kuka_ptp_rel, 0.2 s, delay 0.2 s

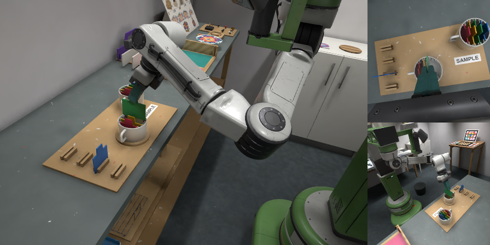R joints -86 73 75 116 -71 -87 159, 758 186 153, 44 -2 -90, -6 -100 0, 2. Torso joints 373. Camera 448 833 579, 18 -79 -58, -96 -28 9

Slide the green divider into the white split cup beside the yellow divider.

PTP_REL {A1 -0.18, A2 -0.46, A3 0.53, A4 0.02, A5 0.56, A6 0.33, A7 0.16}
GRIP(0.0)
